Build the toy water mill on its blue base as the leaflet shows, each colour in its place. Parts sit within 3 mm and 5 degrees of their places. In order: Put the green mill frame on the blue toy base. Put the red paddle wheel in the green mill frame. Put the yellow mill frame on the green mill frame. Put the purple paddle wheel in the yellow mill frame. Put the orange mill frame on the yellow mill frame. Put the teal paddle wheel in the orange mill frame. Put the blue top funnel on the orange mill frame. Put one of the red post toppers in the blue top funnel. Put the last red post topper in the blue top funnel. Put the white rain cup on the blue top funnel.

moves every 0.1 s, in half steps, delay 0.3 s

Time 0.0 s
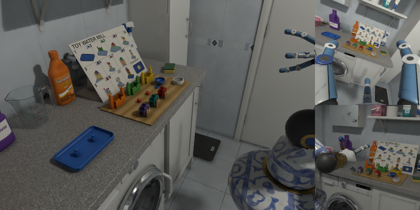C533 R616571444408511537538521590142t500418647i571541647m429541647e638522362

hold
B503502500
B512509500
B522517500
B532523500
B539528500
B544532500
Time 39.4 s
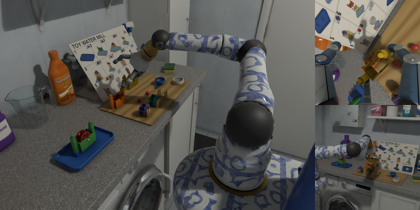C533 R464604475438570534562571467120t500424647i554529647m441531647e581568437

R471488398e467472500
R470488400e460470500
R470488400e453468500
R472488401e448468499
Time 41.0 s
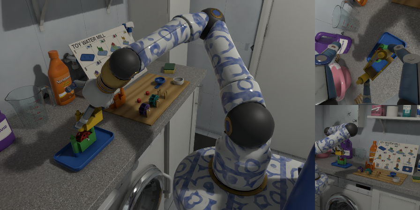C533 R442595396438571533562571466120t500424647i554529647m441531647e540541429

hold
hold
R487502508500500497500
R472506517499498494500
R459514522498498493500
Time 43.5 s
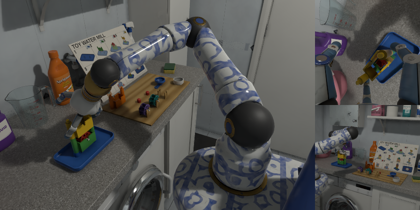C533 R430607401442576530567565465128t500424647i561533648m437533648e530548430

hold
hold
Rm500501500
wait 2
R511488496t500503500i498499500m502499500
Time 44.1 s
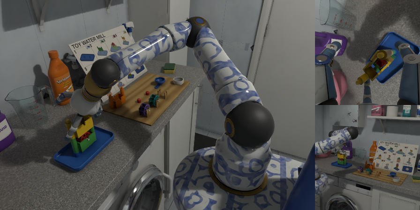C533 R430606400442575530567566465139t500424647i568539647m432539647e530548430

R522476491498500499500t500508500i493496500m507496500
R546470492494500491500t500511500i490495500m509495500e533486502
R570472500490500483500t500509500i490495500m509495500e550490507
R581486526488500476500t500506500i491495500m509495500e565498514
R579500552486500475500t500504500i491495500m509495500e571512518
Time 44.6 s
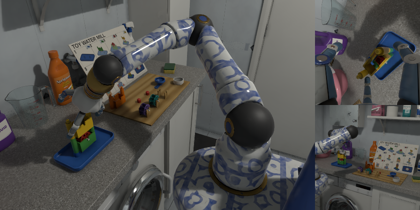C533 R434603399443576530568564465128t500429647i563536647m437536647e532546430

R573508570485502474500t500504500i491494500m509495500e570524520
R571512576486502472500t500506500i490494500m509495500e562526517
R567514578486500472500t500507500i490494500m509495500e552526514
R564516581485500474500t500508500i490495500m509495500e547524510
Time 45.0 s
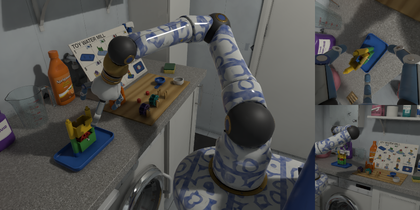C533 R451601407456587523577549460105t500438647i551530647m448530647e546546433

R563518582486500475500t500508500i490494500m510494500e537522508
R563516580488500473500t500508500i490494500m510494500e528520506
R559516577489502474500t500507500i495497500m505497500e519516504
R558516576489502474500t500511500i496498500m505497500e515512504
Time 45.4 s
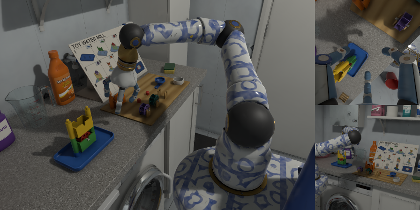C533 R466605424474596512585528455083t500447647i540523647m459524647e559552436

R551514566491500478500t500508500m502499499e506508502
R540512553493500482500t500508498i488493496m513492496e503508502
R526508535494500488500t500502500i499499500m502499500
R516504519498500493500t500505499i496498499m504498499
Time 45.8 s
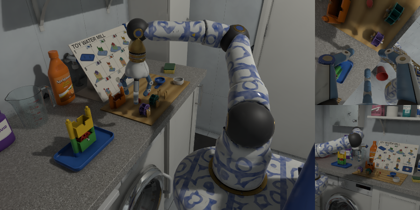C533 R480608440492600503588508453064t500458647i533519647m466520647e564556437

R508502509501502496500t500502500i505503501m496502501
hold
Rt500500501
hold
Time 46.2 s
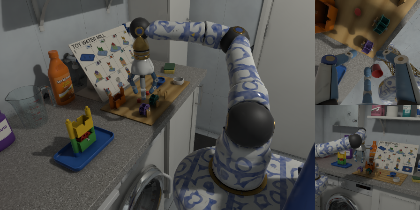C533 R485610447500600500588500453051t500464646i528516646m472516646e565557438

hold
R503510500
R506522499
R510536497
R510546497
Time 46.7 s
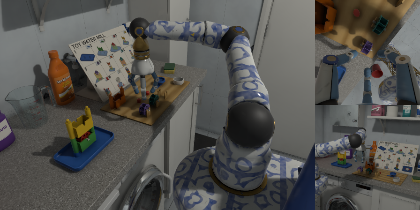C533 R486610447500600500588500453056t500464647i531518646m469517646e565557438

R506542499
R501534498
R501526498e504520505
R500516500
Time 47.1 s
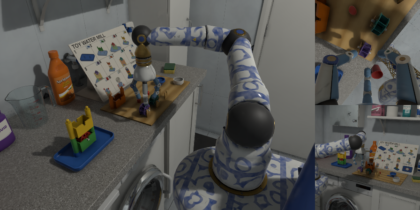C533 R487617446500600500588500453056t500464647i531518646m469517646e567560438

hold
R500502500
hold
hold
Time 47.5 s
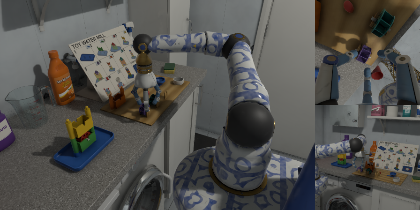C533 R487623446500600500588500453056t500464647i531518646m469517646e568564439

hold
R500498500t500506500i496498501m504498501
hold
Rt500506500i496498500m504498500
Rt500506500i495497500m505497500
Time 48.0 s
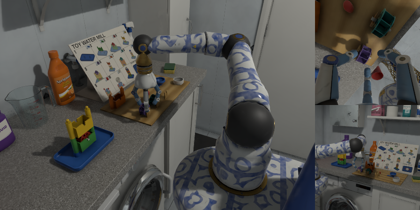C533 R487624446500600500588500453055t500465647i531518646m469517646e568564439

Rt500501500i495497500m505497500
Ri495497500m505497500
Ri495497500m505497500
Ri495497500m505497500
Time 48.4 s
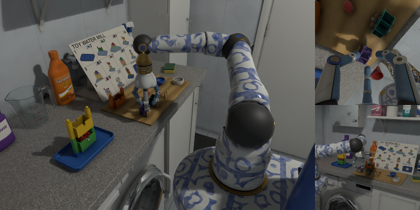C533 R487624446500600500588500453043t500471647i526515647m475515647e568564439

Ri495497500m505497500
Ri495497500m505497500
Ri495497500m505497500
Ri495497500m505497500
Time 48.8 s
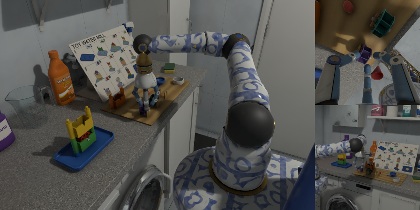C533 R487624446500600500588500453035t500470647i520512647m480511647e568564439

Ri495497500m506497500
Ri495497499m502499499
Rt500503499i498499499m502498499
Rt500507498i495497497m505496497
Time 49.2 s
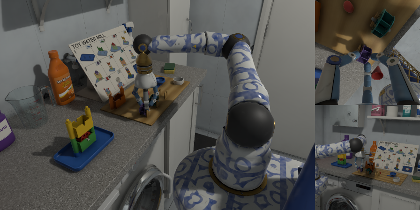C533 R487624446500600500588500453027t500470647i514508647m486508647e568564439

Rt500510497i492494495m509494495
Rt500511496i490492494m510493494
Ri492493495
Ri495493496m505494496
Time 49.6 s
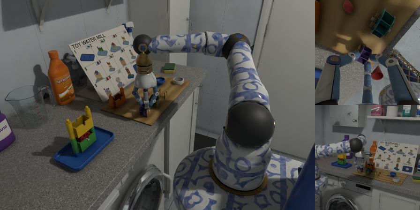C533 R487624446500600500588500453022t500471647i511508646m489507647e568564439

Ri496493497m504493497
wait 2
R500484500i497492497m503493497
R498464499
R488440489
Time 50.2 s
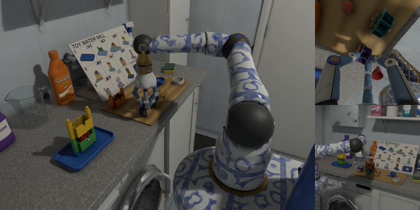C533 R487624446500600500588500453017t500471647i508507645m492506645e568564439

R476424479i498492497m502492497
R455426464e453464492
R438436449e438470493
R432444441m501493498e428468489
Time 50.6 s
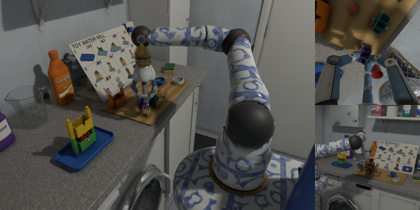C533 R486614445500600500588500453017t500471647i509506645m492506645e566559438

R428450439e426470485
R428452439e424472481
R428452439e425472476
R428454439t500512496i499493498m500493498e424474471
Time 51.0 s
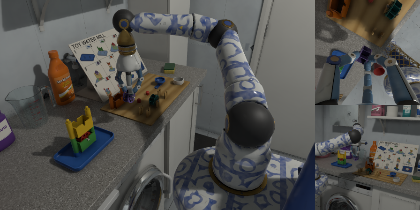C533 R472600434500600500588500453018t500471647i509506645m492506645e554551436

R428456439e422478467
R425458436e426468455
R426462435500498503500e430464447
R426470435
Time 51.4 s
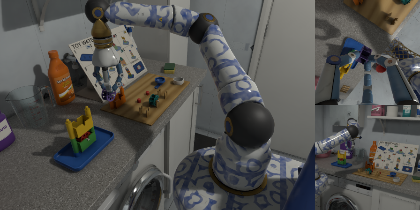C533 R456590420501600500588499453018t500471647i509506645m491505645e536545431

R428484439
R442510451
R461528466
R480530483
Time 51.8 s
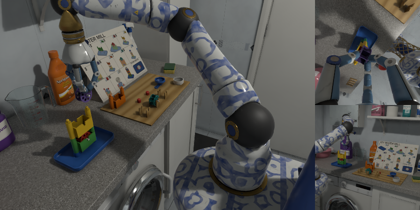C533 R440582405500600500589499454018t500471647i509506645m491505645e519539419

R494524495
hold
hold
R500500500
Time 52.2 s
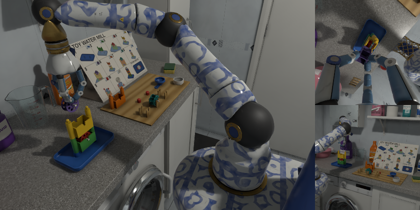C533 R432587399500600500589500454018t500471647i509506645m491505645e510541415

hold
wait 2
R512510497502500501500
R523522492502500504500
R524532491501500506500
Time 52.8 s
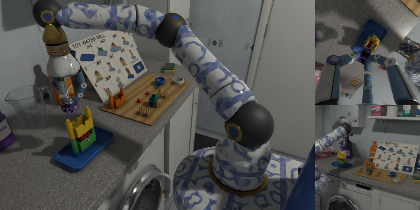C533 R432588399500600500589500454018t500471647i509506645m491505645e510542415

R519538492
R511542496e510518520
R504540498
R500532500
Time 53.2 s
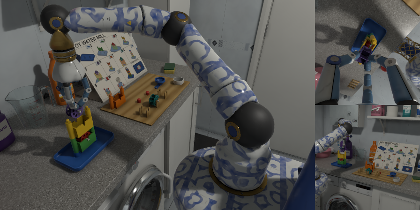C533 R436593398497600501589503454018t500471647i509506645m491505645e515541418

R500524500
R502520501
R500516500
R500508500
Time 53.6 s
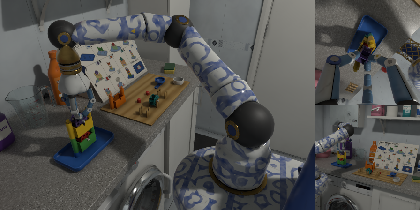C533 R437602397497600501589503454018t500471647i509506645m491505645e516545422

hold
hold
hold
hold
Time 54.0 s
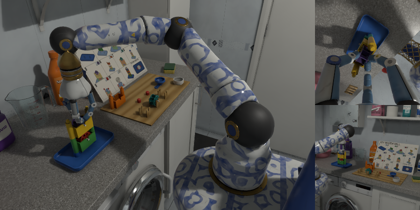C533 R437605397497600501589503454018t500471647i509506645m491505645e516546422

Rt500506498i500496499m500497499
R500498500t500501500i499500500m501500500
Rt500499500i501500500m499500500
R500496500t500499500i502501500m498501500
Rt500498500i503501500m497501500
R500494500t500498500i503501500m497501500
R500482500t500492499i513506501m487506501
R504468501500498503500t500488499i520511501m480511501
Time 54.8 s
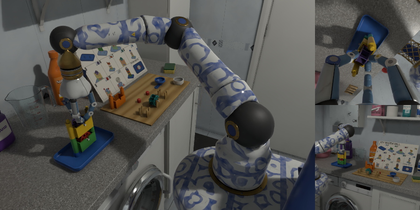C533 R437604397497600501589503454021t500468647i509507645m491507645e516546422

R520458513504498508500t500484499i523513501m477513501
R537458530509500514500t500483500i521512501m479512501
R543480560510500520500t500483500i519511500m481511500e586488529
R541506586512500524500t500483500i518510500m482510500e596508539
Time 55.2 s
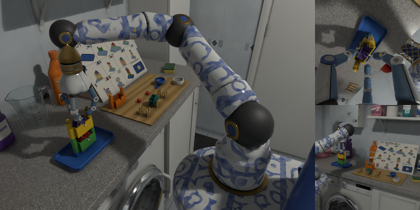C533 R438599398495600501589505454049t500458646i524514646m476514646e517544422

R537518598514500525500t500482500i517509500m483510500e597516538
R534520598514500525500t500482500i517509500m484509500e593520533
R533520600514500525500t500486500i516509499m484509499e592524527
R531522598514502525500t500492500m489506499e589530522
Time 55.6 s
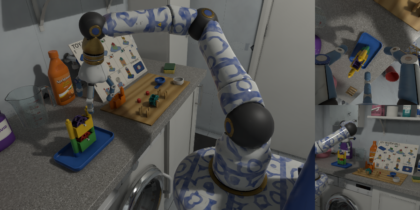C533 R447597413479597510586524455100t500436647i547528647m453527647e535541428

R531524598514502525500e587538518
R531522598514500525500i502501500m498501500e585542514
R531522596514500525500t500503500e580546510
R529522592514500525500t500505500e572550507
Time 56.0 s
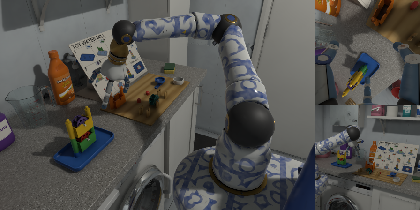C533 R453601435460590520579544459138t500419647i565537646m435537646e555547434

R525518579512500521500e560546503
R520514563510502517500e544540501
R515510544506502512500
R508506526505500506500
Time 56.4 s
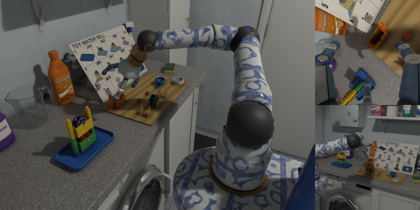C533 R459605456445578528570562464137t500423647i566538646m434538646e573557436

R503504512
hold
hold
hold
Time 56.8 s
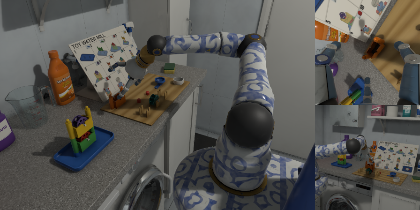C533 R461607465439573531565569467137t500424647i566538646m434538646e580563436

hold
R493508502
R484518508
R472534517500502500500
R462546521
R459550522
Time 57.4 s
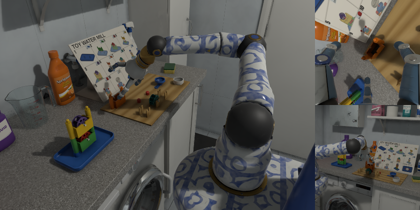C533 R461608465439573532565569467137t500424647i566538646m434538646e579564437

R463546520502500501500e464536515
R471536516
R476526512
R484518508
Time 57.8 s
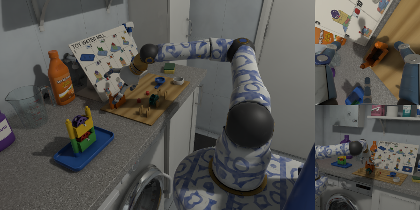C533 R453617470439573532564568466137t500424647i566538646m434538646e571568440

R489512504
R496506502
R499502502
hold
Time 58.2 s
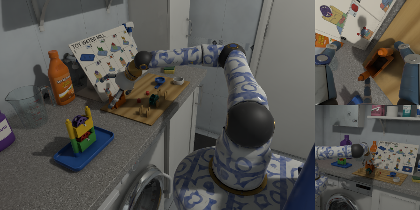C533 R448624472439572532564569466137t500424647i566538646m434538646e566573442

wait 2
Ri489494502m512493502
hold
Ri489494501m511494501
Ri492495500m509495500
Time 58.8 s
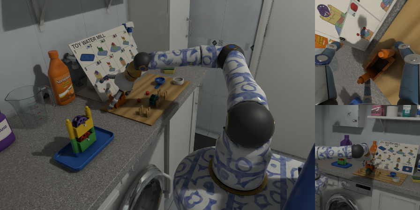C533 R447624473439572532564569466136t500424647i566538647m434538646e565574442

Ri490495500m510495500
Ri487495500m510496500
Ri485497500m510498500
Ri486498500
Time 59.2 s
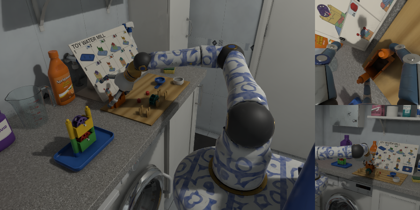C533 R447624473439572532564569466121t500424647i558531647m444531648e565574442

Ri488499501m512498501
hold
hold
R504484498
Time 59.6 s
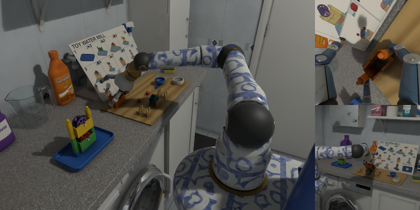C533 R447624473439572532564569466120t500424647i555529647m442530647e565574442

R510466490
R516454462
R519448432e526464489
R515448414e518464489
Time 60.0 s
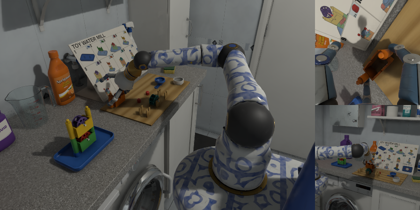C533 R448622472439572532564569466121t500424647i556530647m442530647e566573442

R507450405e506462489
R500452400
R497454400497500500500
R497454400
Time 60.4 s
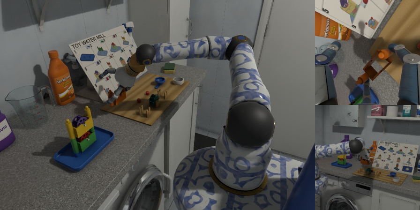C533 R451611457439572533564570467121t500424647i556530647m443530647e570565439

R499454399498500499500e475456486
R499454399e470458487
R499454399e466452482
R496452399e460450477
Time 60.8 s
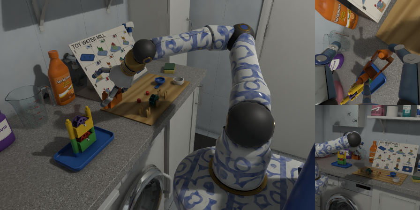C533 R451601435438572533563570466121t500424647i556530647m443530647e568555437

R494452398e454450475
R487452400e446448472
R480454410e440452467
R468460429
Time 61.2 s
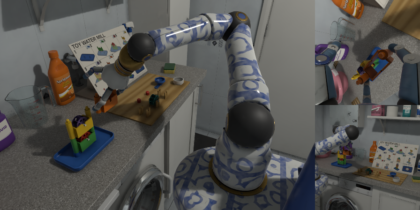C533 R451591413439572533563569466121t500424647i556530647m443530647e561545433

R460468453500500500500
R464482481
R476492499499500502500
R489498504
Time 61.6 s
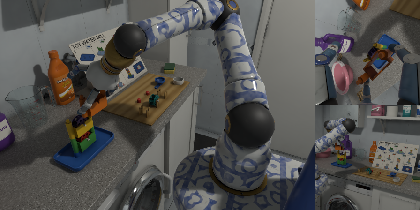C533 R446582395439572533564569466121t500424647i556530647m443530647e549534426

hold
hold
R500498500
hold
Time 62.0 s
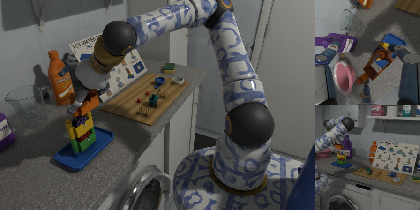C533 R441580395439572533563569465121t500424647i556530647m443530647e544532423

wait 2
R487502508500500497500
R472506514498498493500
R459514522496496492500
R452520527496496492500
R463526520499498494500
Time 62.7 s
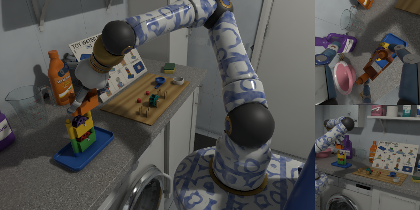C533 R440580395439573532564569465121t500424647i556530647m443530647e543532423

R478530509e478518506
R492526504500500500500
R499522502
R500518500
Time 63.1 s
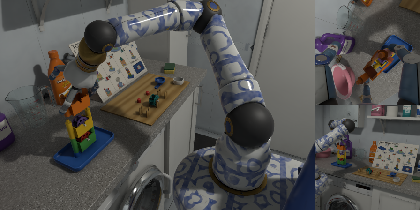C533 R431585400443577529569564465121t500424647i556530647m443530647e535535424

R501514498
R501508498
hold
hold
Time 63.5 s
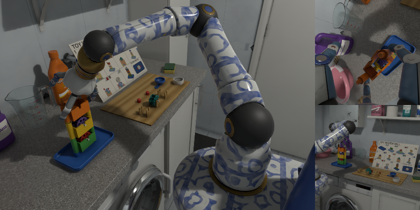C533 R430590400443577529569564465121t500424647i556530647m443530647e533538425

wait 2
Ri506503501m495503501
Ri505503501m496502501
Ri505503501m496502501
Ri507505500m494504500
Ri507506499m494506499
Rm495506499
